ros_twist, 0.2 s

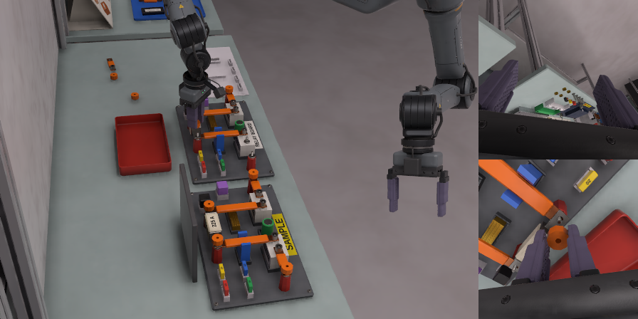R 400 -189 120, 0 0 -100, 94 33 0, 25. L 363 506 237, 31 42 -86, -26 90 34, 94. Base. Camera 1332 897 1098, -57 -55 -61, -72 69 5

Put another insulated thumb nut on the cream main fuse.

right_twist: {linear: {x: 0.000, y: 0.038, z: -0.009}, angular: {x: -0.01, y: 0.00, z: 0.19}}
right_gripper: {position: 0.000}
left_twist: {linear: {x: 0.000, y: 0.000, z: 0.000}, angular: {x: 0.00, y: 0.00, z: 0.00}}
left_gripper: {position: 0.094}
cmd_vel: {linear: {x: 0.000, y: 0.000}, angular: {z: 0.00}}
